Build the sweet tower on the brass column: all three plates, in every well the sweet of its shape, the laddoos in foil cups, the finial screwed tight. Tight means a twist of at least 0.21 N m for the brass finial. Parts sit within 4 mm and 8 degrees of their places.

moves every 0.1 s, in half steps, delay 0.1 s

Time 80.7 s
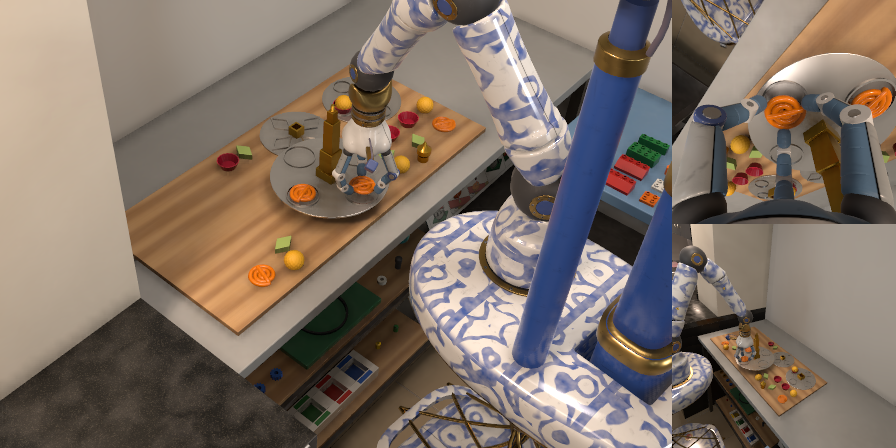C545 R522780556501600500411501545045t500470646i527515646m474515646e546653513

hold
R500502500
hold
hold
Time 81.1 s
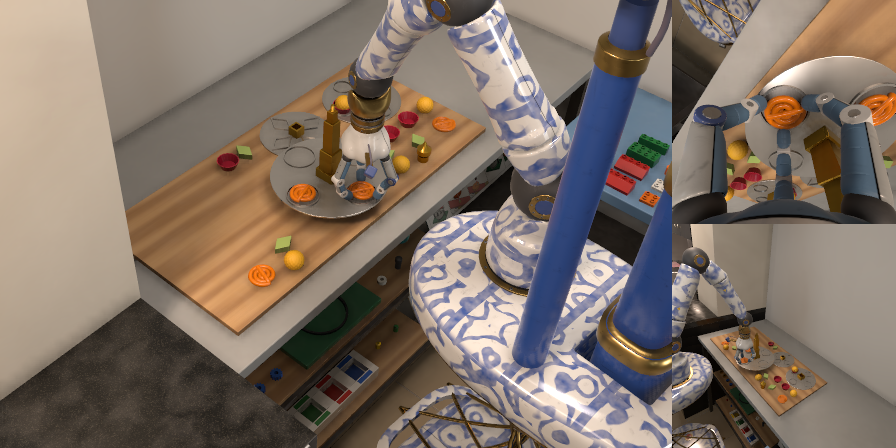C545 R522782556501600500411501545045t500470647i527515646m474515646e545654514

Rt500505498i495495498m502498499
Rt500502500i498498500m501499500
Rt500499500i501500500m499500500
Rt500499500i501501500m499501500
Rt500498500i502501500m498501500
Rt500498500i503501500m497502500
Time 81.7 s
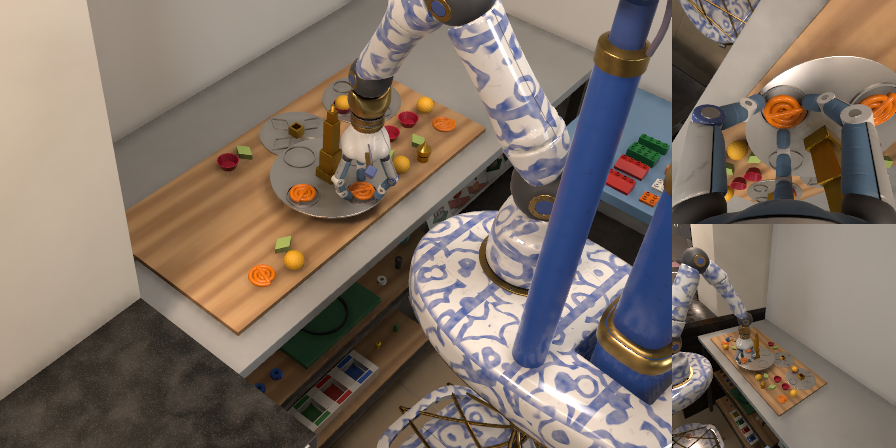C545 R522782556500600500411500545047t500468647i528515646m473515646e545654514

Rt500495500i505503500m495503500
Ri506504501m494504501
Ri503503501
Ri500501500m499501500
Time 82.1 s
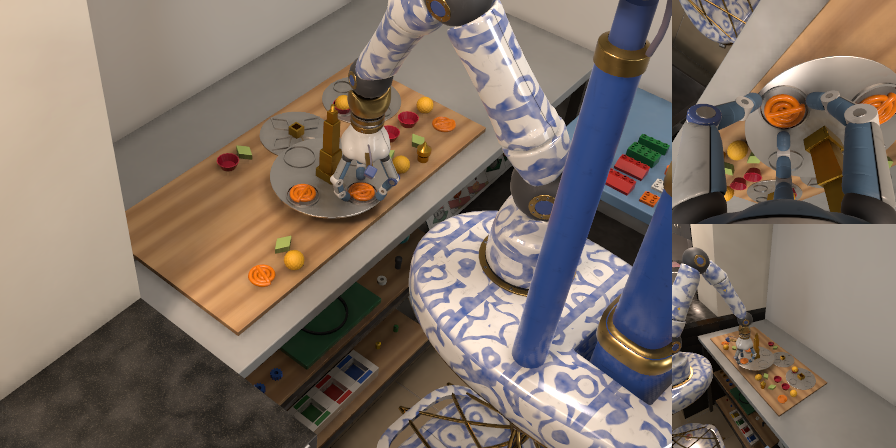C545 R522782556501600500411501545058t500463647i533518647m468518646e545654514

hold
hold
R504486503
R508470512
R525470535
